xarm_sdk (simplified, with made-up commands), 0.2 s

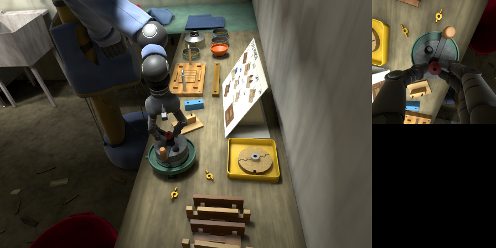R 266 -962 168, 1 -1 -100, -99 10 -1, 20, tips 0 -22 177, 15 19 178, -15 20 177. Base. Camera 257 -1622 796, 8 74 -67, 98 -19 -9
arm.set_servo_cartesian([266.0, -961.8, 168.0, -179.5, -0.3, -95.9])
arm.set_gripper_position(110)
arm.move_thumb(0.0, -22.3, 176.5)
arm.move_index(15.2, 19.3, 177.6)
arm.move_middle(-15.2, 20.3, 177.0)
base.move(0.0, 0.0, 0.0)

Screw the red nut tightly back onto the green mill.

arm.set_servo_cartesian([266.2, -962.1, 168.1, -179.8, 0.2, -121.2])
arm.set_gripper_position(27)
arm.move_thumb(0.0, -10.1, 171.7)
arm.move_index(15.2, 11.3, 175.0)
arm.move_middle(-15.2, 14.0, 174.8)
base.move(0.0, -0.1, 0.0)
